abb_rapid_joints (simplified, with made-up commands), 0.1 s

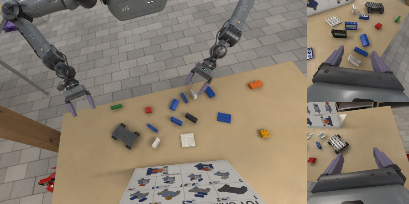R joints 46 93 -77 124 -4 -22 -94, 494 -391 139, 80 17 -57, 20 -98 0, 90. L joints 40 69 -66 116 -25 -3 -120, 476 178 85, 44 -67 -60, -84 -54 -1, 82. Torso joints 336. Camera 899 2 785, -49 -5 -87, 17 97 -15
T_ROB_R: MoveAbsJ [45.9,92.9,-77.2,124.1,-4.4,-21.6,-93.9], v10, fine, tool0;
T_ROB_R: g_MoveTo 90.0;
T_ROB_L: MoveAbsJ [40.2,68.8,-66.1,116.5,-25.3,-3.0,-119.7], v10, fine, tool0;
T_ROB_L: g_MoveTo 82.0;
Set_torso [336.1];

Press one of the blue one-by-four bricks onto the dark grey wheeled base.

T_ROB_L: MoveAbsJ [42.5,66.1,-66.8,111.5,-30.3,4.7,-125.5], v200, fine, tool0;
